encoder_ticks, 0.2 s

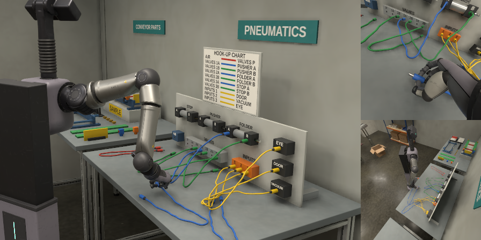R joints 149 62 -82 112 -87 70 51, 145 -461 872, 29 41 -86, 81 -58 0, 3, tips 13 27 90, 17 47 92, 5 38 53, -9 36 47. Torso joints 825. Base. Camera -1113 -1287 1488, 84 49 -23, 50 -86 1
3746,2758,1110,3317,1058,2842,2626,3,13,27,90,17,47,92,5,38,53,-9,36,47,825,0,0,2048

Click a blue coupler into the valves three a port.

3746,2754,1111,3324,1061,2839,2622,0,16,40,84,18,35,85,6,38,53,-8,35,48,825,18,35,2049
